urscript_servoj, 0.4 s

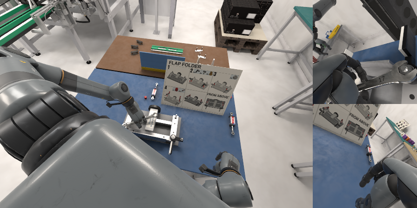R joints -33 28 -43 134 -30 -66 51, 322 -143 128, 0 -1 -100, 100 -8 0, 12, tips 17 27 124, 25 66 125, 6 44 74, -13 40 67. L joints 0 88 -56 104 -46 43 40, 287 291 81, 16 -12 -98, 34 94 -6, 5, tips 17 -30 107, 25 -59 109, 6 -45 64, -14 -42 57. Torso joints 853. Base. Head 36 58. Camera 106 41 743, 43 31 -85, 59 -81 0
servoj([-0.5694, 0.4944, -0.7516, 2.3363, -0.5200, -1.1498, 0.8891]) # right
rq_move(224) # right
set_thumb([0.017, 0.027, 0.124]) # right
set_index([0.025, 0.066, 0.125]) # right
set_middle([0.006, 0.044, 0.074]) # right
set_ring([-0.013, 0.040, 0.067]) # right
servoj([0.0004, 1.5349, -0.9726, 1.8116, -0.8059, 0.7577, 0.6981]) # left
rq_move(242) # left
set_thumb([0.017, -0.030, 0.107]) # left
set_index([0.025, -0.059, 0.109]) # left
set_middle([0.006, -0.045, 0.064]) # left
set_ring([-0.014, -0.042, 0.057]) # left
set_torso([0.853])
set_base([0.000, 0.000, 0.0000])
set_head([0.6263, 1.0124])

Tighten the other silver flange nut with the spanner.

set_index([0.025, 0.066, 0.124]) # right
set_ring([-0.013, 0.040, 0.066]) # right
servoj([0.0945, 1.4936, -1.0217, 1.8031, -0.9521, 0.8859, 0.6888]) # left
rq_move(255) # left
set_thumb([0.018, -0.035, 0.106]) # left
set_index([0.025, -0.053, 0.105]) # left
set_middle([0.006, -0.045, 0.063]) # left
set_ring([-0.014, -0.043, 0.057]) # left
set_base([0.000, 0.000, 0.0001])
